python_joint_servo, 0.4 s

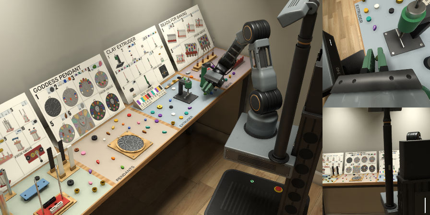R joints 43 21 125 53 73 33, 381 -103 838, 29 77 -57, 94 -35 0, 11. Torso joints 359. Base. Camera -146 1538 1879, 36 -75 -56, -90 -43 0
arm.servo_j([0.747, 0.359, 2.182, 0.917, 1.269, 0.577])
arm.gripper.move(0.011)
torso.move(0.359)
base.move(0.000, 0.000, 0.000)

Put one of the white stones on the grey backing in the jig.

arm.servo_j([0.639, 0.428, 2.180, 0.933, 1.254, 0.510])
arm.gripper.move(0.010)
